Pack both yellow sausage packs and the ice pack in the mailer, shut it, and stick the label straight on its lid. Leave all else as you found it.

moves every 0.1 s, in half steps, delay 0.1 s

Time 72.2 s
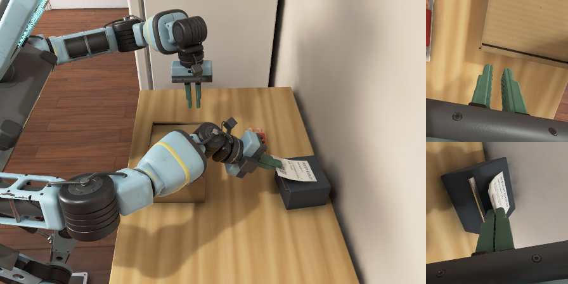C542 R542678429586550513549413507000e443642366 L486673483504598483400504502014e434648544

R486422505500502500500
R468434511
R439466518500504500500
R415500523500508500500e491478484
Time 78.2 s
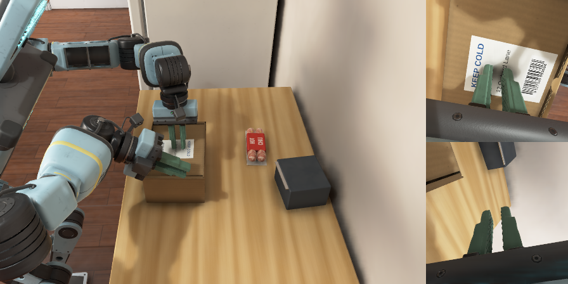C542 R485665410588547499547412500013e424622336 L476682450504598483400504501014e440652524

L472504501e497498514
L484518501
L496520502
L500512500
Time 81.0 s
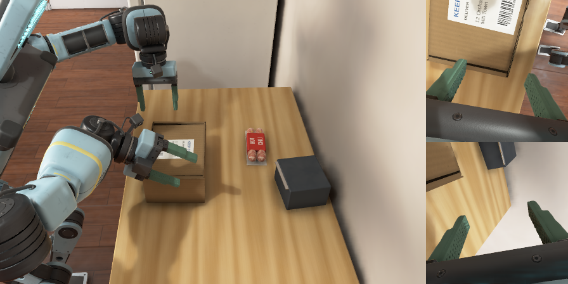C542 R485665409588547499547412500080e424622335 L462666475505598483400505501080e432642548

L491470566e468484547
L494478552e471484535
L499486528
L500496508500500500500
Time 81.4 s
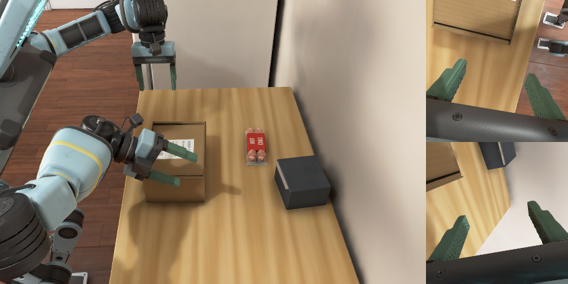C542 R485665409588547499547412500080e424622335 L460660488504598483400504501080e425638558

hold
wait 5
R500498500
hold
hold
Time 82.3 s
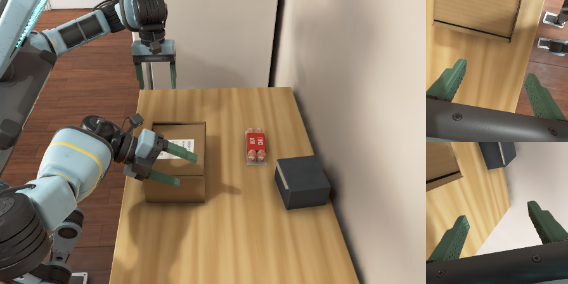C542 R485665409588547499547412500080e424622335 L460660488504598483400504501080e424637559

hold
hold
hold
hold
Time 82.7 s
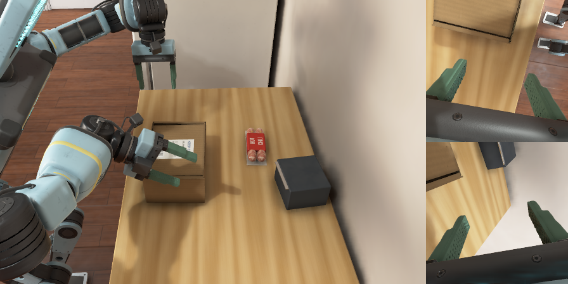C542 R485664409588547499547412500080e424622335 L460660488504598483400504501080e424637559

hold
hold
hold
hold
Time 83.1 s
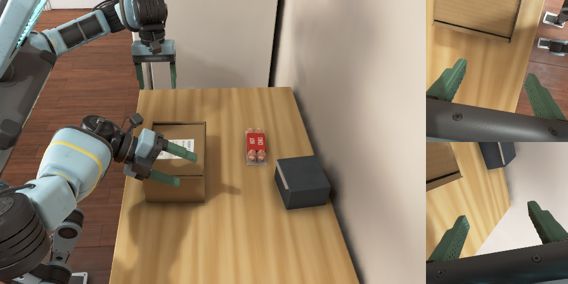C542 R485664409588547499547412500080e424622335 L460660488504598483400504501080e424637559

done
